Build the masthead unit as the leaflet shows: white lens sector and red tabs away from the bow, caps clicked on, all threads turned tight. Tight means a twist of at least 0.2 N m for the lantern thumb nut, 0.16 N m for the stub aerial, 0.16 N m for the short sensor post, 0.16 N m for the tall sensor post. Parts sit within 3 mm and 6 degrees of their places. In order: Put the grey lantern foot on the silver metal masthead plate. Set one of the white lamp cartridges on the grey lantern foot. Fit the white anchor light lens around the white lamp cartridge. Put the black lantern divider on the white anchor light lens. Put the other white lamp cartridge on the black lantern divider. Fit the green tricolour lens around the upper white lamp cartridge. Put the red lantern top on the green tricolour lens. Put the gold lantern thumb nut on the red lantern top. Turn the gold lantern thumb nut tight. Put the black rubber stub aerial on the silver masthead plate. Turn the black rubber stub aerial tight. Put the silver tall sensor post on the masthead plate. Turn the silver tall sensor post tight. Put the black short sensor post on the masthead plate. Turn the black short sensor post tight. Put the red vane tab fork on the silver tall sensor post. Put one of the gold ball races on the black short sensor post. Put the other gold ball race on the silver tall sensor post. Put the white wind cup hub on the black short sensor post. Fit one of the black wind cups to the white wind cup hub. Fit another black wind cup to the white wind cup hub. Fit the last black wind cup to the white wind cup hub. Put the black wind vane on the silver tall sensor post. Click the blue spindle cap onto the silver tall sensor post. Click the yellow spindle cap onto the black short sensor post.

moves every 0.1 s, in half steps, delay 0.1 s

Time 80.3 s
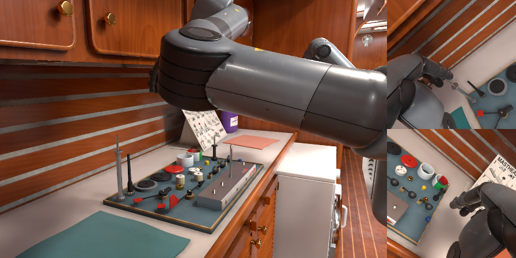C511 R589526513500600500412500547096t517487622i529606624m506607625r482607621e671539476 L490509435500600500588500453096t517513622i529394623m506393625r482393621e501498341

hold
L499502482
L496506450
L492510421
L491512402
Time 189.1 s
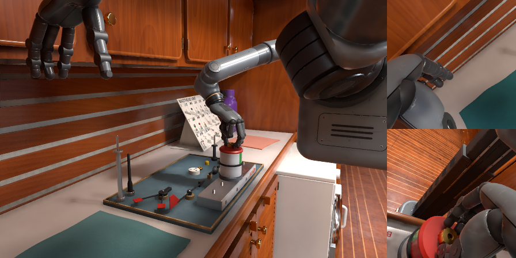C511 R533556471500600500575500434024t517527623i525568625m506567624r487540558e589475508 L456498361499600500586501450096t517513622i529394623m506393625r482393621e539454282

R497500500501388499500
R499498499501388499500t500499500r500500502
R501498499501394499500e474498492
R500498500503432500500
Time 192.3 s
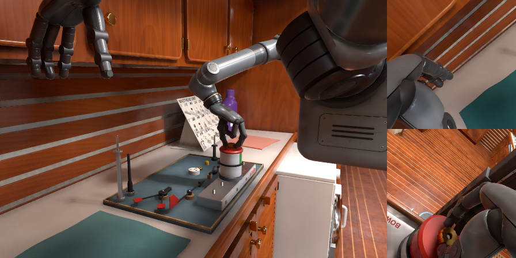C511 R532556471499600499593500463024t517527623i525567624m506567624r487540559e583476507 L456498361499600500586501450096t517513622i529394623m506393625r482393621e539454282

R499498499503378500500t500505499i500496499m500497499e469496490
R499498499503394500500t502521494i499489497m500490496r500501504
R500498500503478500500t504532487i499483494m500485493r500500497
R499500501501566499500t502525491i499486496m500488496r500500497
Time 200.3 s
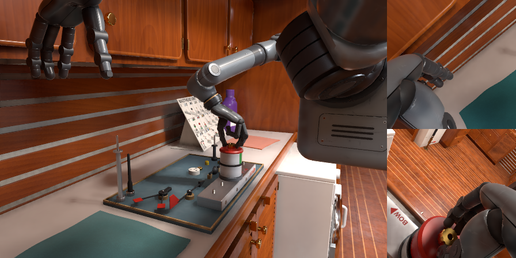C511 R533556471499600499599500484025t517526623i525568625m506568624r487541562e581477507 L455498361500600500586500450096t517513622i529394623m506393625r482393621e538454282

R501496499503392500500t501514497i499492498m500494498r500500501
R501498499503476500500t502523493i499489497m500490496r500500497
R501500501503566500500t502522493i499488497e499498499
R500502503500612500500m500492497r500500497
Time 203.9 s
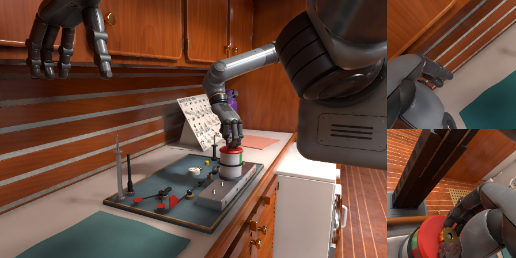C511 R533556472500600501526501403019t517530623i525566624m506564624r487542557e602474508 L455498361500600500586500450096t517513622i529394623m506393625r482393621e538454282

R501500499499604501500t500501500i500501500m500501500r500499502
R501500499499524501500t500500499i500501500e521490492
R500502500500440500500t500499500i500502500m500502500
R496502502501398499500
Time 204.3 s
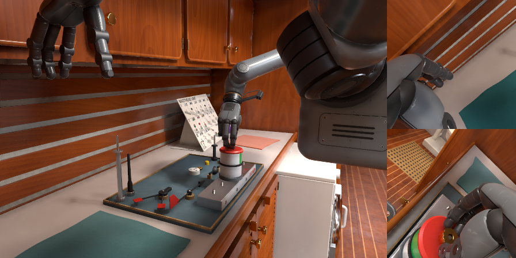C511 R533556471500600500467500406021t516528623i525567625m506566624r487541559e617472505 L456498361499600500586501450096t517513622i529394623m506393625r482393621e538454282

R494502500501388499500i500501500
R497500500500388500500t500500499e400512508
R501498499501386499500r500500502
R501498499501388499500t500499500m500501500
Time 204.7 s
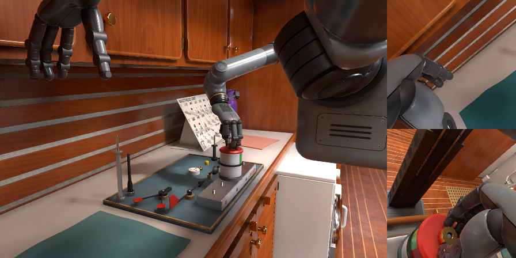C511 R532557471500600500542500409023t517528623i525568625m506567624r487541559e598475508 L455498361500600500586500450096t517513622i529394623m506393625r482393621e538454282

R499500499501386499500r500500502e423508491
R497500500501386499500
R497498500503388500500e450500489
R499500499503388500500t500499500r500499503
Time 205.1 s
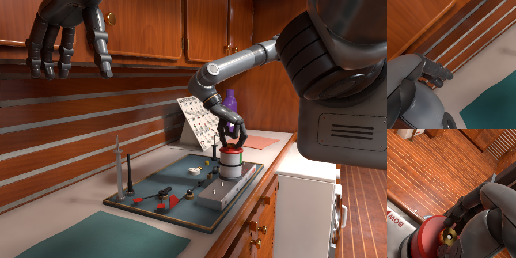C511 R532556471500600499595500470025t517526623i525568625m506568624r487541561e582476507 L455498361500600500586500450096t517513622i529394623m506393625r482393621e539454282

R501500499501396499500m500501500r500499504
R501498499501432499500r500500504
Rt500499500
Rr500500502
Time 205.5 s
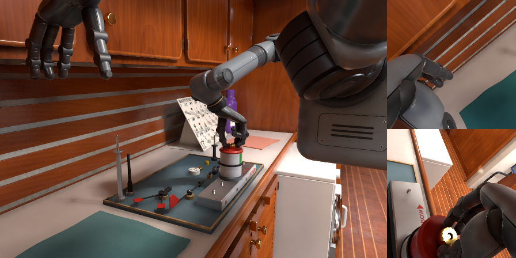C511 R533556471500600499593500537026t517526623i525568625m506568624r487540565e577477506 L455498360500600500586500450096t517513622i529394623m506393625r482393621e538454282

hold
R500500500500496500500t500502500i500497500m500498500e497492497
R500500500501474501500t501504500m500499500
R500500500501464501500t502517496i499492498m500493498r500500498
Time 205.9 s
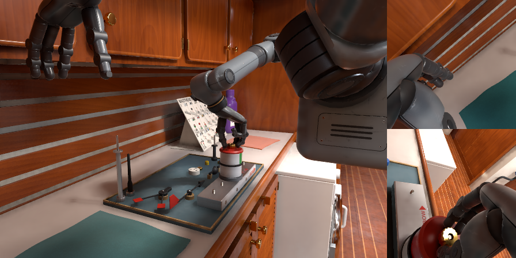C511 R532556471500600500592500539026t517525623i525568625m506568624r487540567e576476505 L455498361500600500586500450096t517513622i529394623m506393625r482393621e538454282

R500500500500516500500t503528490i499486495m500487495r500500497
R500500500500582500500t503527489i499486495m500487495r500500497
R501500501500614500500t502520493i499489497m500491497r500500497e521498506
R501498501499620501500t501514496i499491498m500493498r500500497
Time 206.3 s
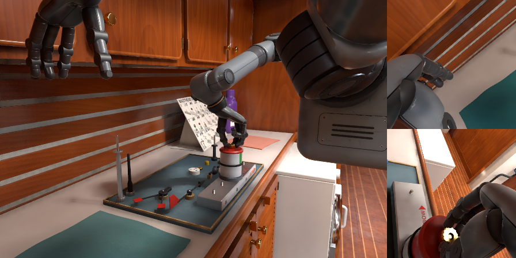C511 R532557471500600501597500526017t517532622i525565624m506565623r487540564e577477506 L455498360500600500586500450096t517513622i529394623m506393625r482393621e538453282

R503498500499620501500t501512496i499493498m500494498r500500497
R503500500499620501500t501509498i500494499m500495499r500500497e561494511
R501500499499620501500t501506499i500496499m500497499r500500497
R501500499500620503500t501505499i500497499m500498500
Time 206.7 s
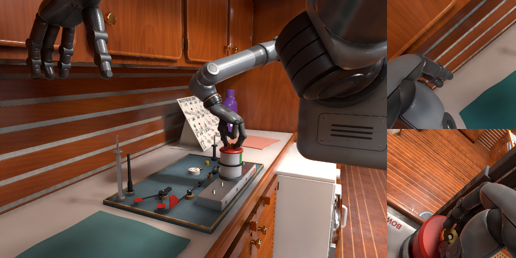C511 R533556472500600500581500441018t516531623i525565624m506565624r487540560e587476508 L455498361500600500586500450096t517513622i529394623m506393625r482393621e538454282

R501500499500620503500t501503499i500498499m500499500r500501498e596486497
R501500499499620501500t500502500i500499500r500501499
R499500499499620501500t500501500m500499500r500500501
R499500499499604501500t500501500i500500501m500500499
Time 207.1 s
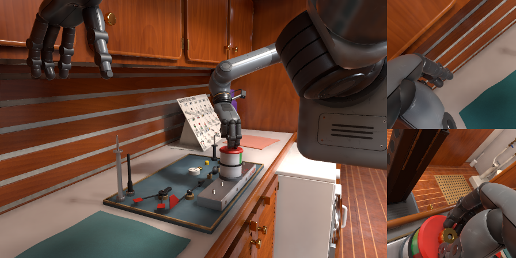C511 R533556471500600501505501400020t517529623i525565624m506566624r487541558e607473507 L456498361500600500586500450096t517513622i529394623m506393625r482393621e538454282

R499500499499520501500t500499500i500501500m500501500
R499502501500430500500t500499500i500502500m500502500e437502515
R494502503500386497500t500498500m500502500
R493500502500380497500
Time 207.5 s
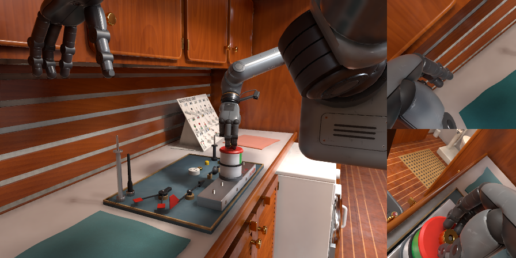C511 R533556471500600501486501401022t517528624i525566625m506567624r487540559e612473506 L456498360499600500586501450096t517513622i529394623m506393625r482393621e538454282

R496500499500378497500m500500499
R501498499501376499500m500499500e402512499
R501498499501376499500i500499499
R500500500501376499500t500499500r500500501e422502487
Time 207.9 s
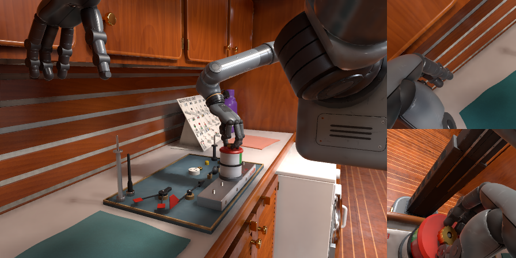C511 R532556472499600500568501427025t517527623i525568625m506568623r487540559e591476508 L455498361500600500586500450096t517513622i529394623m506393625r482393621e538454282

R497500500501378499500i500501500m500501501r500500504
R497498500503378497500t500502500i500498500m500499500r500500507
R499498499503376497500t501505499i500499500e467500491
R500498497501394499500t501515497i499494499m500494498r500500501
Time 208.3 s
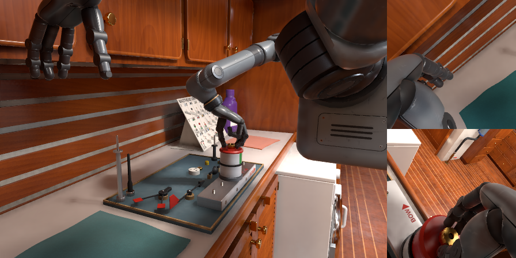C511 R532557472499600500600501507025t517526623i525568625m506568624r487540563e578477506 L455498361500600500586500450096t517513622i529394623m506393625r482393621e538454282

R501498499501476501500t502524492i499489497m500489496r500500497
R501500501501568501500t502521493
R500500503500612500500t502518494r500500497e517500505
R501500501499620499500t501514496i499492498m500493498r500500497
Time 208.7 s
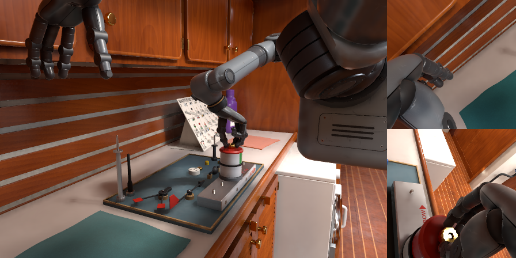C511 R532556471499600500596501527017t517532623i525566624m506565624r487540563e577477506 L455498360500600500586500450096t517513622i529394623m506393625r482393621e538454282

R503500500499622501500t501511497i500494499m500494499e548494510
R503500500499622501500t501509498i500495499m500495499r500500497
R503500500499620501500t501507498i500496499m500497499
R501502499499618501500t500505499i500498499m500498499r500501498e586488504
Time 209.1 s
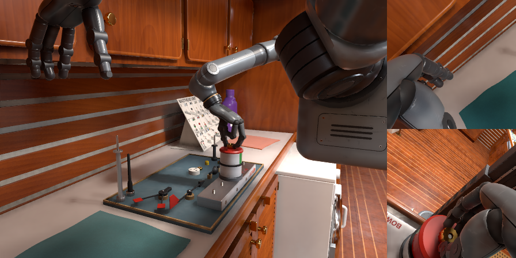C511 R532556472500600501581501441018t517531623i525566624m506565624r487540560e587476508 L455498361500600500586500450096t517513622i529394623m506393625r482393621e538454282

R501502499500618500500t500503499m500499499
R501500499499620501500t500502500i500499500m500499500r500501500
R500500497500620503500t500501500i500499500m500499500r500500501
R500500497500602503500t500501500i500500501m500500501r500499501
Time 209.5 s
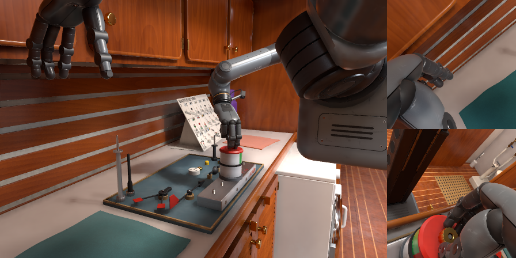C511 R533556472500600501504501400020t517530623i525566624m506566624r487541558e607474507 L455498361500600500586500450096t517513622i529394623m506393625r482393621e538454282

R500500500499520501500t500499500i500501500m500501500r500499500
R500502500499432499500i500502500m500503500e437500515
R494502500500388497500t501499499
R493500502501378499500
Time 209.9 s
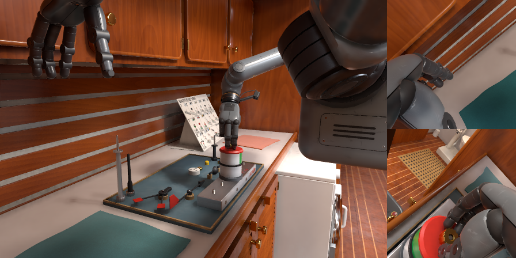C511 R533556471500600501486501401023t516528624i525567625m506567625r487540558e612473506 L456498360499600500586501450096t517513622i529394623m506393625r482393621e538454282

R496500499500376497500i500499500
R501500499501378499500e398512498
R501500499501378499500
R500500500501378499500
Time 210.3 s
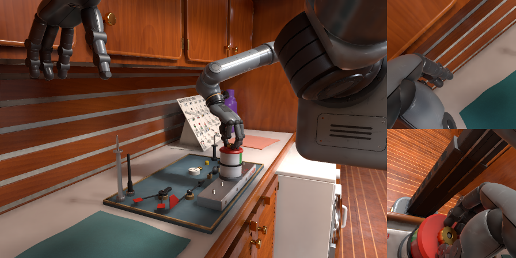C511 R532557471499600500568500427024t517527623i525568625m506568624r487540558e591476508 L455498361500600500586500450096t517513622i529394623m506393625r482393621e538454282

R497500500501378499500e440502488
R497498500503380500500t500498501i500498500m500498500r500500508
R499498499504378498500t500502500
R500498497504392498500t501514497i499492498m500493498r500501504e483498495
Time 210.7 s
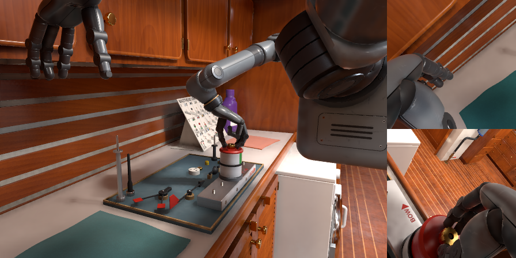C511 R532557472499600499600501507024t517527623i525567625m506568624r487540560e579477506 L455498361500600500586500450096t517513622i529394623m506393625r482393621e538453282

R500500500503476500500t502526491i499487496m500488495r500501498
R499500501500566500500i499487496r500500497
R499500501499612501500t502516495i499490497m500494498r500500497e517500505
R500500503499620501500t502512497i499491498m500495499r500500497
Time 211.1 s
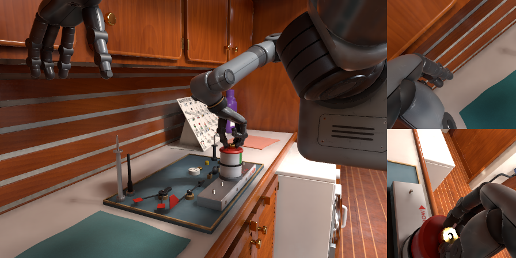C511 R532557471500600500596500526017t516531622i525565624m506564623r487541563e577477506 L456498360500600500586501450096t517513622i529394623m506393625r482393621e538454282

R501500501499620501500t502511497i499492498m500495499
R503500500499620501500t502508498i499494498m500496499r500500497e561496511
R501500501500622500500t502506499i500495499m500498500
R500500500499620501500t501504499i500497499m500499500r500501498
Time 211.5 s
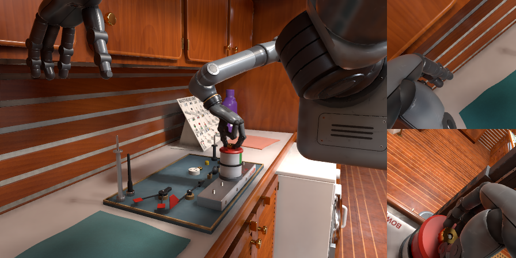C511 R533557471500600500581500441018t517529623i525565624m506564624r487541560e587477508 L455498361500600500586500450096t517513622i529394623m506393625r482393621e538454282

R501500499500620503500t501503500m500500499e600486498
R503500500500622503500t501502500i500498500m500500499
R503500500499622501500t501501500i500499500m500499500
R501500499499604501500t500500499i500501500m500500501r500499501
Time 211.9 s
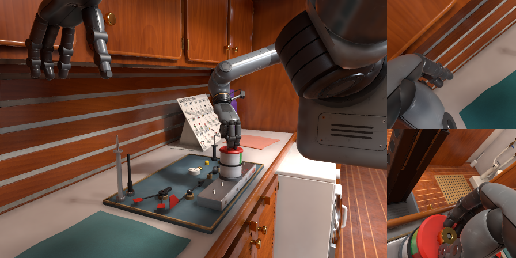C511 R533557471500600501505501400020t517528623i525565624m506565624r487542558e607474507 L455498361500600500586500450096t517513622i529394623m506393625r482393621e538453282

R500500500500524503500t500499500i500502500m500501501
R499500501500438500500t500499500i500502500m500502500e447502513
R496502502499396499500t500499500i500502500
R493502502500388497500m500501499
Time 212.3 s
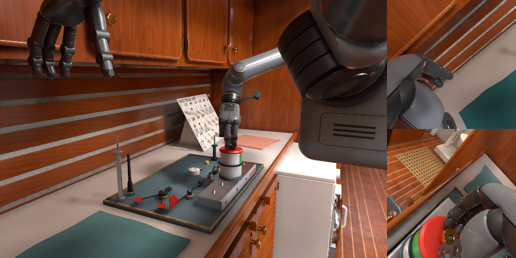C511 R533556471500600501483501402023t517527623i525567625m506567625r487541559e613473506 L456498360499600500586501450096t517513622i529394623m506393625r482393621e538454282

R497500500501386499500t500499500m500501500r500500501e397512508
R501500499501386499500r500500502
R503500500501386499500m500501500
R500500500501388499500e426506491
